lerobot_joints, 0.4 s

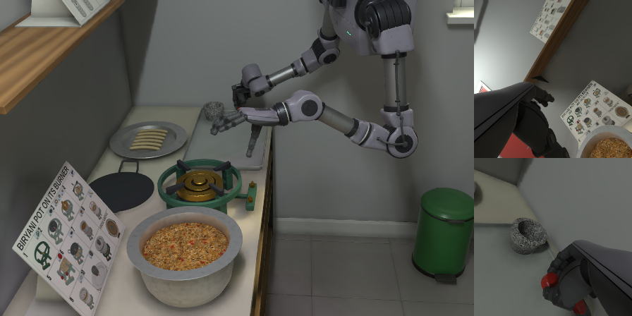R joints -12 28 77 -10 -59 88, 323 -581 61, -1 0 -100, 25 -97 -1, 22, tips 15 29 124, 22 66 125, 5 66 125, -12 43 55, -28 40 51. L joints -10 15 132 0 -45 0, 497 320 399, 65 17 -74, -76 20 -62, 96, tips 15 12 123, 26 -105 124, 5 -106 125, -16 -106 122, -40 -102 103. Torso joints 587. Base. Camera 685 1623 1122, -13 -85 -51, -98 17 -4
{"right_j1.pos": -12.2, "right_j2.pos": 28.3, "right_j3.pos": 76.9, "right_j4.pos": -10.2, "right_j5.pos": -59.1, "right_j6.pos": 87.6, "right_grip.pos": 23, "right_thumb_x.pos": 14.8, "right_thumb_y.pos": 29.3, "right_thumb_z.pos": 123.7, "right_index_x.pos": 22.2, "right_index_y.pos": 65.9, "right_index_z.pos": 125.0, "right_middle_x.pos": 5.0, "right_middle_y.pos": 66.3, "right_middle_z.pos": 124.8, "right_ring_x.pos": -11.8, "right_ring_y.pos": 42.9, "right_ring_z.pos": 55.3, "right_little_x.pos": -27.6, "right_little_y.pos": 39.6, "right_little_z.pos": 50.8, "left_j1.pos": -10.1, "left_j2.pos": 14.8, "left_j3.pos": 131.9, "left_j4.pos": -0.2, "left_j5.pos": -44.6, "left_j6.pos": -0.1, "left_grip.pos": 100, "left_thumb_x.pos": 15.0, "left_thumb_y.pos": 12.0, "left_thumb_z.pos": 123.1, "left_index_x.pos": 25.9, "left_index_y.pos": -105.4, "left_index_z.pos": 124.4, "left_middle_x.pos": 5.0, "left_middle_y.pos": -106.2, "left_middle_z.pos": 125.3, "left_ring_x.pos": -16.1, "left_ring_y.pos": -106.4, "left_ring_z.pos": 121.7, "left_little_x.pos": -39.7, "left_little_y.pos": -102.0, "left_little_z.pos": 103.2, "t1.pos": 587.1, "forward.pos": 0.0, "left.pos": 0.0, "turn_left.pos": 0.0}

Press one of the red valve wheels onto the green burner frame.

{"right_j1.pos": -12.4, "right_j2.pos": 28.2, "right_j3.pos": 77.0, "right_j4.pos": -10.3, "right_j5.pos": -59.1, "right_j6.pos": 87.7, "right_grip.pos": 8, "right_thumb_x.pos": 20.7, "right_thumb_y.pos": 69.1, "right_thumb_z.pos": 103.6, "right_index_x.pos": 20.2, "right_index_y.pos": 44.6, "right_index_z.pos": 117.1, "right_middle_x.pos": 5.0, "right_middle_y.pos": 45.9, "right_middle_z.pos": 115.0, "right_ring_x.pos": -11.6, "right_ring_y.pos": 42.5, "right_ring_z.pos": 55.5, "right_little_x.pos": -27.2, "right_little_y.pos": 38.7, "right_little_z.pos": 51.5, "left_j1.pos": -10.3, "left_j2.pos": 15.1, "left_j3.pos": 132.0, "left_j4.pos": -0.3, "left_j5.pos": -44.6, "left_j6.pos": 0.2, "left_grip.pos": 100, "left_thumb_x.pos": 15.0, "left_thumb_y.pos": 12.0, "left_thumb_z.pos": 123.1, "left_index_x.pos": 25.9, "left_index_y.pos": -105.4, "left_index_z.pos": 124.4, "left_middle_x.pos": 5.0, "left_middle_y.pos": -106.2, "left_middle_z.pos": 125.3, "left_ring_x.pos": -16.1, "left_ring_y.pos": -106.4, "left_ring_z.pos": 121.7, "left_little_x.pos": -39.7, "left_little_y.pos": -102.0, "left_little_z.pos": 103.2, "t1.pos": 587.2, "forward.pos": -20.4, "left.pos": 53.5, "turn_left.pos": 7.8}
